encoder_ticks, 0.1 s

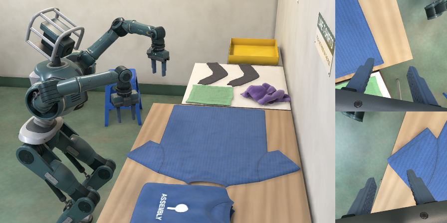R joints 138 47 -125 99 -59 89 -80, 442 -256 983, 0 1 -100, 85 53 0, 53. L joints 135 27 -123 76 -50 92 -84, 504 175 1032, 0 -1 -100, -84 54 0, 57. Torso joints 249. Base. Camera 923 -1801 1836, -17 87 -46, 98 18 -2
3622,2583,630,3172,1382,3064,1134,53,3579,2350,654,2912,1483,3092,1095,57,249,0,0,2048

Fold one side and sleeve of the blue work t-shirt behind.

3595,2583,625,3169,1363,3041,1218,50,3545,2344,628,2876,1473,3067,1145,54,249,0,0,2048
